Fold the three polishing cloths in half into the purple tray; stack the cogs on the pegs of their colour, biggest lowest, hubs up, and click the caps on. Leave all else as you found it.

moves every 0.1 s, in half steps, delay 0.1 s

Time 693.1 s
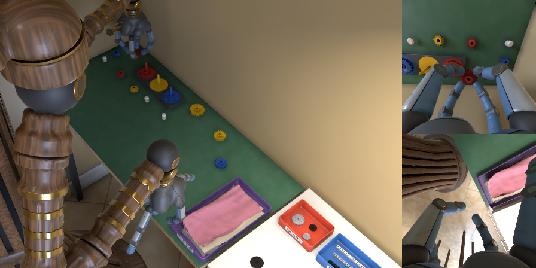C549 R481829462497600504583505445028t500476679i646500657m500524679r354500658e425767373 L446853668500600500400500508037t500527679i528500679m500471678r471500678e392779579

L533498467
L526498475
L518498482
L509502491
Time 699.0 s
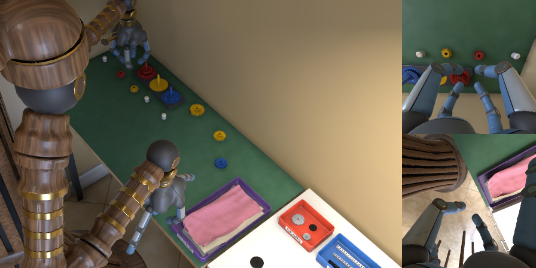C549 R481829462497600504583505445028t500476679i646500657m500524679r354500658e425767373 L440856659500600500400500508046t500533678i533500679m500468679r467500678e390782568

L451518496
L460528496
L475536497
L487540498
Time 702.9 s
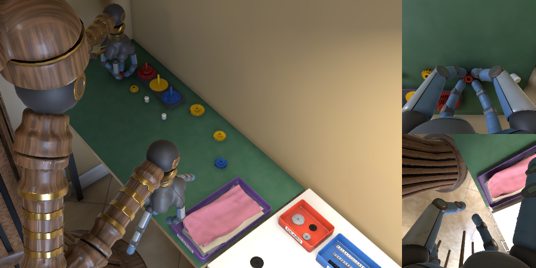C549 R481829462497600504583505445028t500476679i646500657m500524679r354500658e425767373 L429873659500600500400500508026t500521679i522500678m501476680r477500679e389783565

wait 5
L498486499
L498470499i485500492r518499490
L501456498t500491495i489499494m498520489r517497491
L504448497t500495497i488500494m500511494r513499493
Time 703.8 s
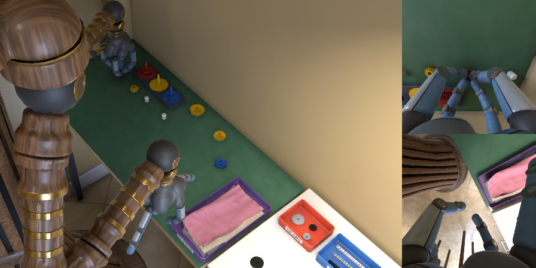C549 R481829462497600504583505445028t500476679i646500657m500524679r354500658e425767373 L429868659500600500400500508009t500514675i518500676m500485675r482501677e389783564

L510446498
L518448500
L528454502
L533462500
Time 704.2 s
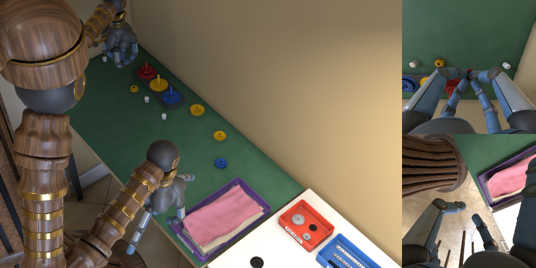C549 R481829462497600504583505445028t500476679i646500657m500524679r354500658e425767373 L432857659500600500400500508009t500514676i518500677m500485675r482501677e389783563

L542472500
L548484501e502494528
L552494503e502494532
L550498502e508492530
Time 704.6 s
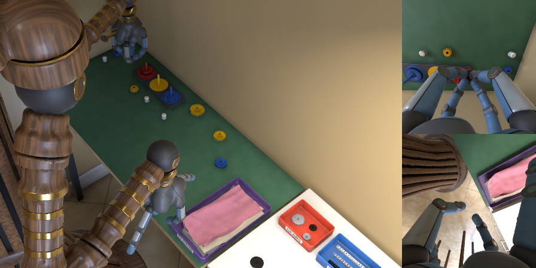C549 R481829462497600504583505445028t500476679i646500657m500524679r354500658e425767373 L442852659499600500400499508009t500514676i518500677m500485675r482501677e390782568

L550498502
L544500501
L534500499
L522498500
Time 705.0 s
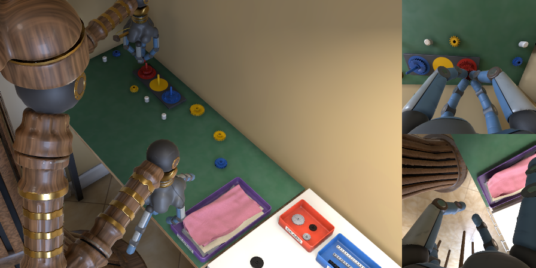C549 R481829462497600504583505445028t500476679i646500657m500524679r354500658e425767373 L453852660499600500400499508009t500514676i518500677m500485675r482501677e393780575

L509502500
L501506498
L499504497
hold
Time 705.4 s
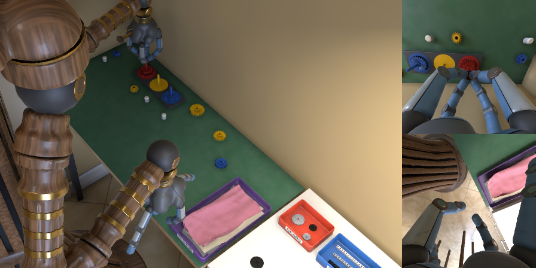C549 R481829462497600504583505445028t500476679i646500657m500524679r354500658e425767373 L455853660500600500400500508009t500514676i518500677m500485675r482501677e394779576

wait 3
L501498498
L503498499
hold
hold
